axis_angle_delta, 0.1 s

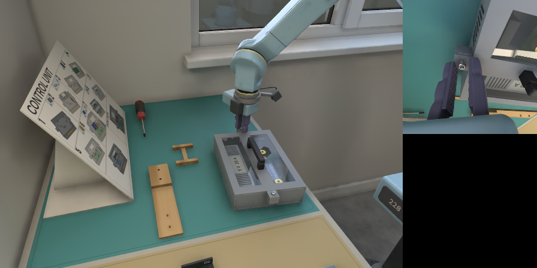R 454 -340 68, 0 0 -100, -34 94 0, 16. Base. Camera 738 264 495, -21 -80 -57, -97 25 1

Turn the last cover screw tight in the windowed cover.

position: -0.3 -0.3 0.0; rotation: 0.01 -0.02 1.00 27.0
base: 0.0 0.0 0.0
